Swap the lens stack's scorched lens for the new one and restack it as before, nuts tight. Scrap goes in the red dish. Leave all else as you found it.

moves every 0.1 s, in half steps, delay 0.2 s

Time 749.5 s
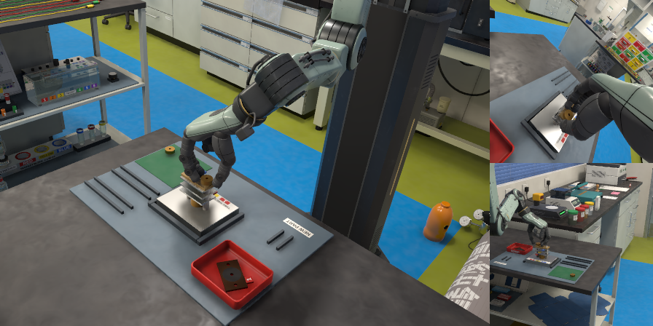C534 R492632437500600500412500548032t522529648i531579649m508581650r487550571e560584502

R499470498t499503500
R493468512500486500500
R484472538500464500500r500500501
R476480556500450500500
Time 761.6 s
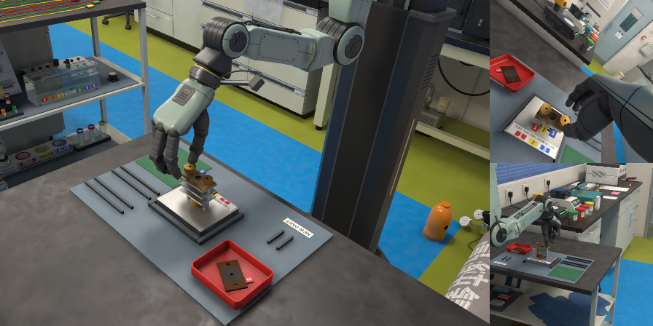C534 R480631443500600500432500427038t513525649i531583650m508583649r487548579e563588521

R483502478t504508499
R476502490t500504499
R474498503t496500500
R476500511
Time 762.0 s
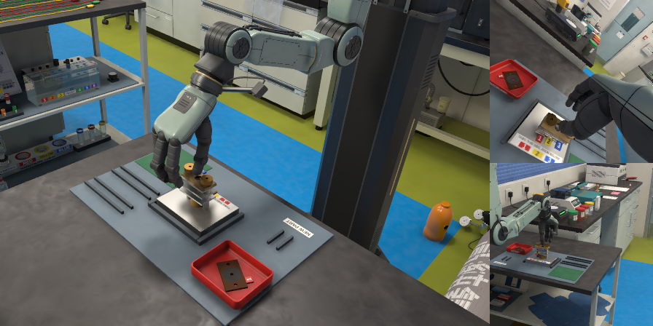C534 R480632437500600500432500427034t524530649i531583650m508583649r487548579e561587518

R477500521t492497500
R481500528t491496500
R494500531t492494501
R504502530t493491501
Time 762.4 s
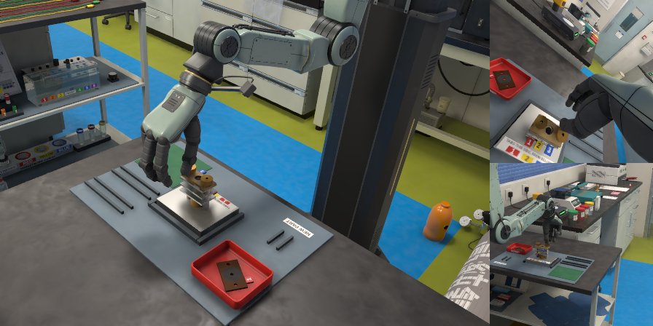C534 R475631437500600500432500427030t525534648i531583650m508583649r487548579e558586517

R517500522t497492501
R524500510t501498500
R526500497t503501500
R526500489t504502500
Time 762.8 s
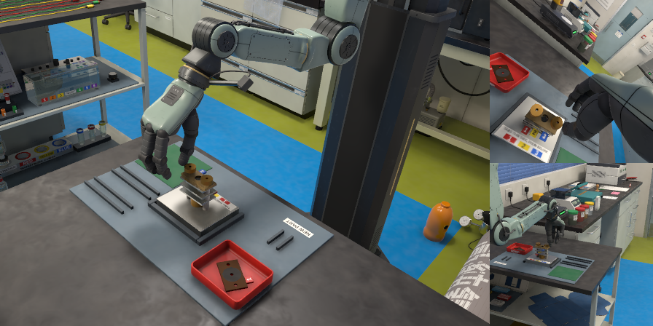C534 R475631444500600500432500427036t516528648i531583650m508583649r487548580e560587520

R524502481t506503500
R519502472t508504500
R507502467t509506500
R493502469t506509500
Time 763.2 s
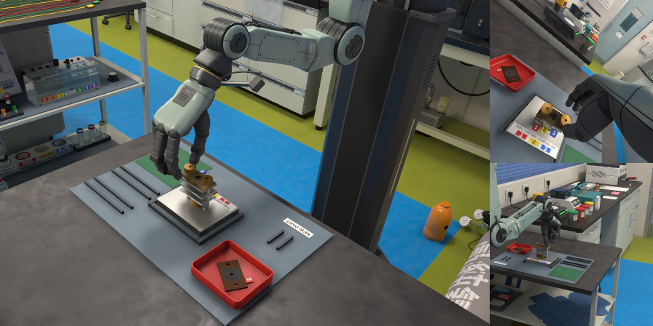C534 R480631443500600500432500427039t514525648i531583650m508583649r487548580e563588521

R484502480
R477500492t500505500
R474498503t498500500
R474498511t496498500
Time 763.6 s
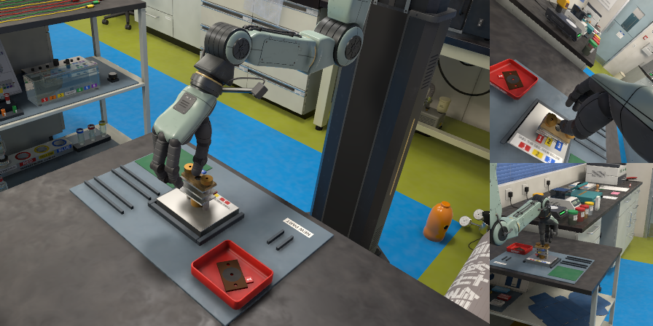C534 R481632437500600500432500427033t523531649i531583650m508583649r487548580e561587518

R476500519t494496500
R483500528t492495500
R494502531t494493500
R504502530t494491501
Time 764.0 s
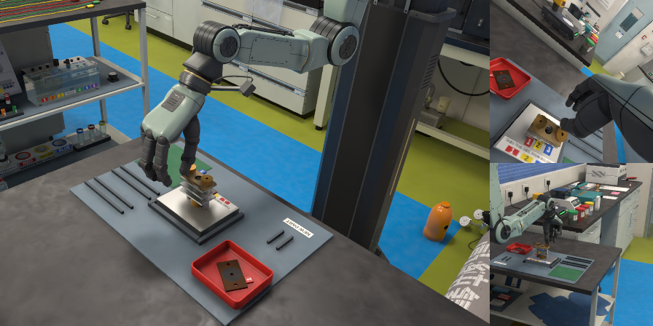C534 R475631438500600500432500427029t523535648i531583650m508583649r487548580e558586517

R518500520t497491501
R524500510t500496501
R527500499t502499500
R526500489t503501500
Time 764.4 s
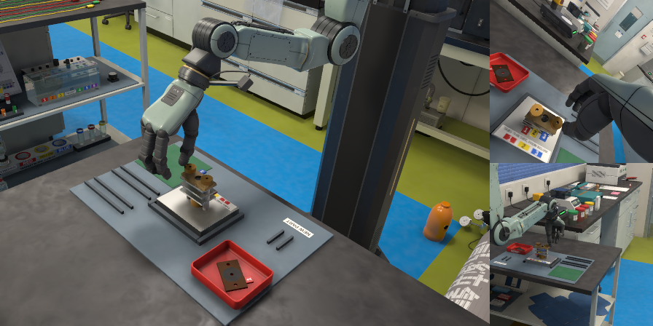C534 R475631444500600500432500427035t516528648i531583650m508583649r487548580e560587520

R523502479t505503500
R517502472t507504500
R508500469t507507500
R494500471t505509499
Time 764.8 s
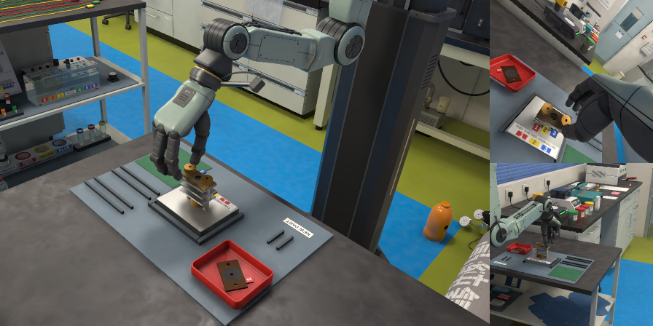C534 R480632443500600500432500427040t514524649i531583650m508583649r487548580e563588521

R482500480t502509499
R477500492t500506499
R474500503t499503500
R474500511t497500500
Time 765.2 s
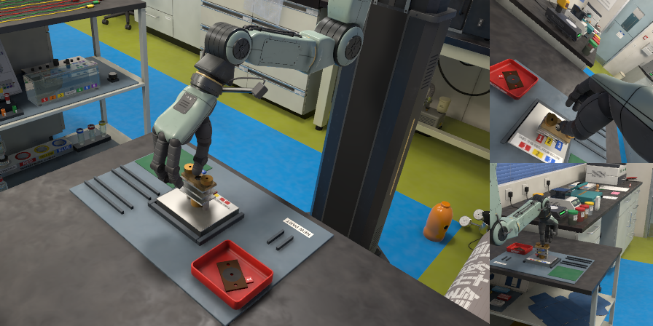C534 R481632437500600500432500427035t522529649i531583650m508583649r487548580e561587518

R476500519t494498500
R480500526t493495500
R494502529t494494501
R506502529t495492501
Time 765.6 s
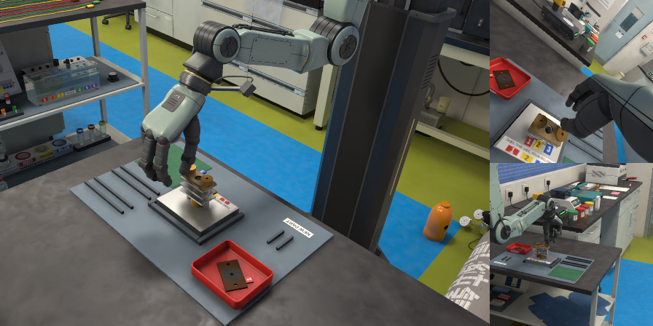C534 R475632438500600500432500427028t523536648i531583650m508583649r487548580e558586517

R519500522t497492501
R524500510t500494501
R526502497
R524500489t502498501
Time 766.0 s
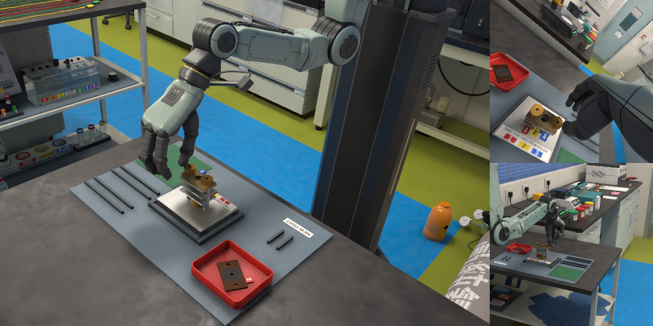C534 R475632444500600500432500427034t516530648i531583650m508583649r487548580e561587520

R516500491t504501500
R507500496t506503500
Rt507505500
Rt507506500
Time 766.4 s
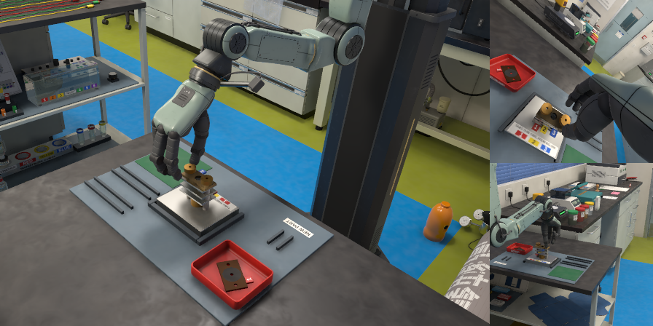C534 R480632443500600500432500427040t514524649i531583650m508583649r487548580e563588521

Rt506507499
Rt505508499
Rt504508499
Rt503509499
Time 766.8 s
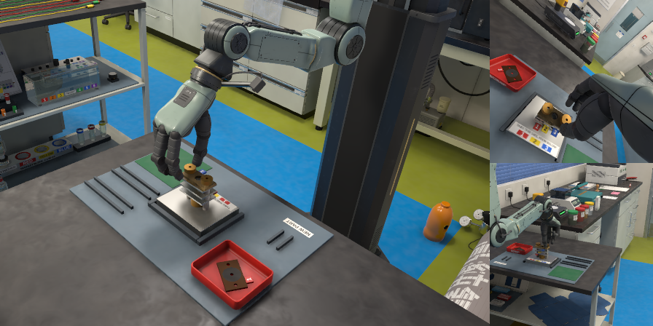C534 R480632443500600500432500427039t519525649i531583650m508583649r487548580e564588521

R500500494
R506500484t502510498
R511498474t502511498
R503498468
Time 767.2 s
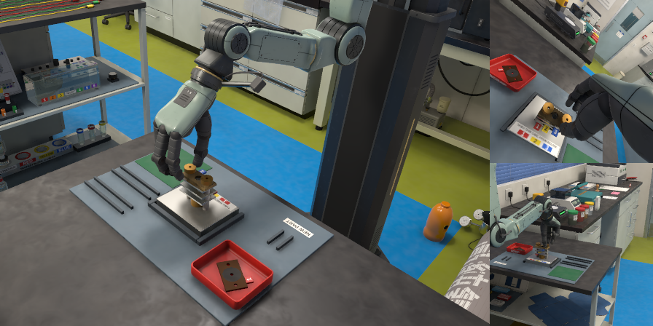C534 R480632443500600500432500427038t520526649i531583650m508583649r487548580e564588521

R492500471t500509498
R480500481500502500500t499504499
R475500491t498496501
R471498502t498494501
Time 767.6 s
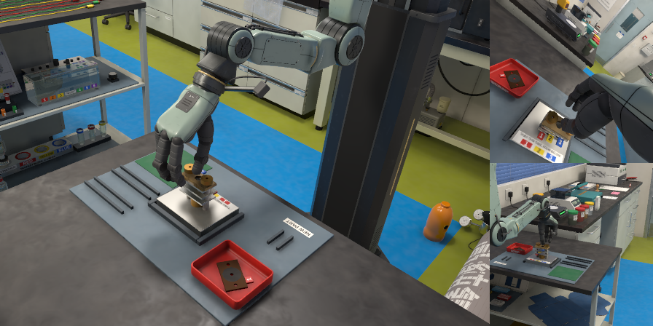C534 R481632438500600500432500427028t522536647i531583650m508583649r487548580e562587519

R474500511t498494501
R477500521t496494501
R483500530t495494501
R497500532t495493501
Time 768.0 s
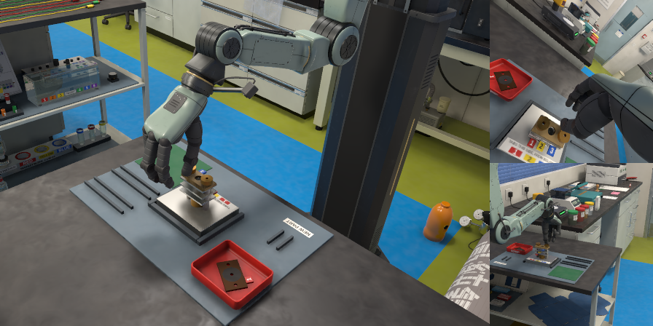C534 R476632437500600500431500427030t523534648i531583650m508583649r487548580e558586517

R509504533t494491501
R521504523t496490501
R528502511t499493501
R529500498t501497501
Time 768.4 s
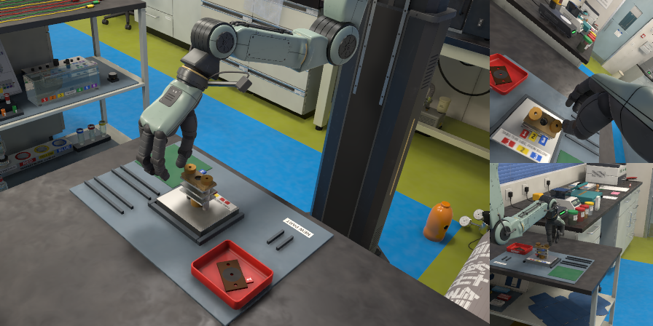C534 R474631442500600500431500427031t519533648i531583650m508583649r487548580e560587519

R528500488t502500501
R521500480t503502500
R513500473t503504500
R502500470t503505499
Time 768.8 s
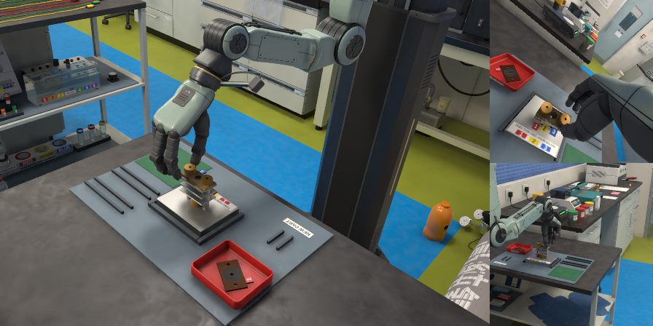C534 R480632444500600500431500427040t516524649i531583650m508583649r487548580e564588521

R492500473t502506499
R482500480t501506499
R475500491t500505499
R472500504t499504500
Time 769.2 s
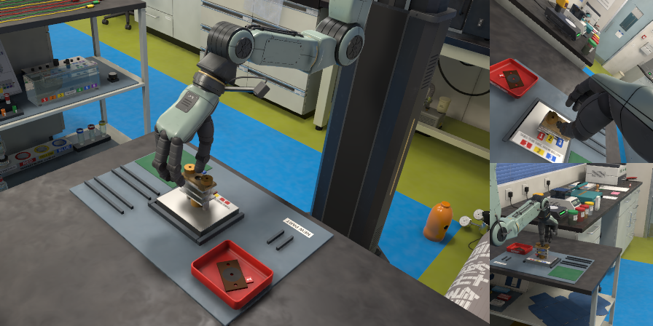C534 R482632438500600500431500427038t520526649i531583650m508583649r487548580e562587519

R473500514t497503500
R475500523t494501500
R481502530t493498500
R497502532t495496500
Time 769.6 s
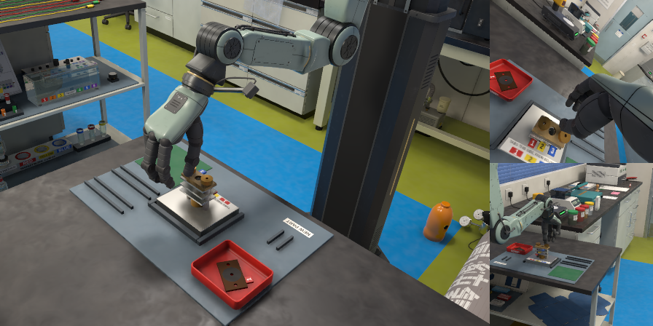C534 R476632437500600500431500427030t524534648i531583650m508583649r487548580e558586517

R508502529t496494501
R517500518t499495501
R525500509t501496501
R529500498t502497500
